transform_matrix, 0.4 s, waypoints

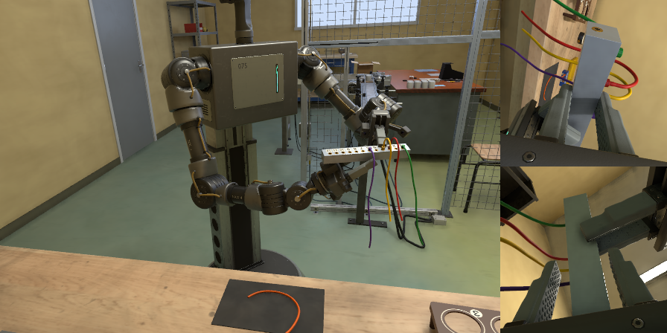R 597 23 176, 53 65 55, -84 49 24, 50. L 604 63 189, 68 -69 -24, 21 -14 97, 25. Camera 1152 -674 494, -80 48 -36, 54 84 -5
right matrix: 0.108 -0.839 0.533 0.597 0.588 0.486 0.647 0.023 -0.802 0.244 0.546 0.176; gripper: 0.050
left matrix: 0.701 0.206 0.683 0.604 0.712 -0.140 -0.688 0.063 -0.046 0.969 -0.244 0.189; gripper: 0.025

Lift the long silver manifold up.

right matrix: 0.108 -0.839 0.533 0.597 0.588 0.486 0.647 0.023 -0.802 0.244 0.545 0.181; gripper: 0.000
left matrix: 0.701 0.205 0.683 0.603 0.712 -0.132 -0.690 0.063 -0.051 0.970 -0.239 0.191; gripper: 0.000
